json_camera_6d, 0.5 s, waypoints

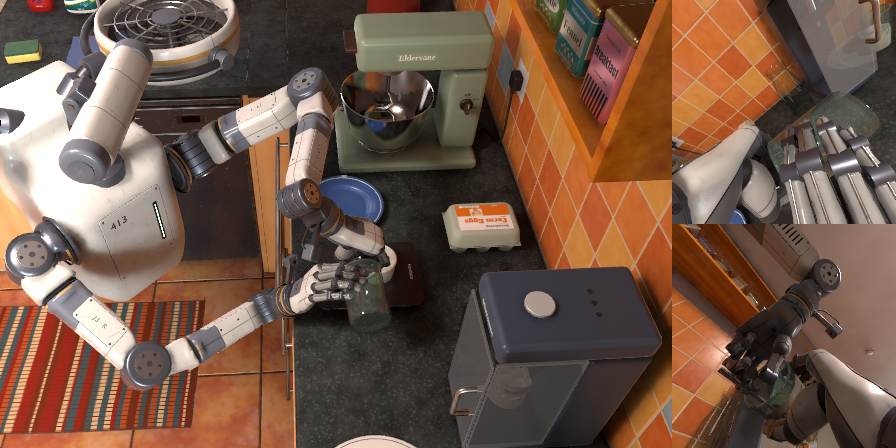R 47 116 1186, 97 14 -19, -7 -60 -80, 66, tips 17 6 124, 21 88 125, 4 88 125, -13 88 122, -28 83 109. L 54 91 1239, 6 67 74, -100 6 3, 0, tips 18 -36 106, 19 -56 108, 5 -35 98, -10 -35 92, -21 -40 52. Camera 1112, 1 -67 -75
{"right": {"position": [0.047, 0.116, 1.186], "rotation": [0.224, -0.789, 0.572, -0.067, -0.598, -0.799], "gripper": 0.066, "thumb": [0.017, 0.006, 0.124], "index": [0.021, 0.088, 0.125], "middle": [0.004, 0.088, 0.125], "ring": [-0.013, 0.088, 0.122], "little": [-0.028, 0.083, 0.109]}, "left": {"position": [0.054, 0.091, 1.239], "rotation": [0.023, 0.743, -0.669, -0.998, 0.060, 0.033], "gripper": 0.000, "thumb": [0.018, -0.036, 0.106], "index": [0.019, -0.056, 0.108], "middle": [0.005, -0.035, 0.098], "ring": [-0.010, -0.035, 0.092], "little": [-0.021, -0.040, 0.052]}}

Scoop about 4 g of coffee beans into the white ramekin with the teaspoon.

{"right": {"position": [0.047, 0.116, 1.186], "rotation": [0.224, -0.788, 0.574, -0.068, -0.600, -0.797], "gripper": 0.052, "thumb": [0.017, 0.039, 0.119], "index": [0.021, 0.070, 0.124], "middle": [0.004, 0.079, 0.124], "ring": [-0.012, 0.084, 0.122], "little": [-0.028, 0.083, 0.109]}, "left": {"position": [0.053, 0.079, 1.240], "rotation": [0.026, 0.695, -0.718, -0.997, 0.072, 0.034], "gripper": 0.000, "thumb": [0.018, -0.042, 0.103], "index": [0.020, -0.051, 0.106], "middle": [0.005, -0.036, 0.099], "ring": [-0.010, -0.035, 0.092], "little": [-0.021, -0.040, 0.053]}}
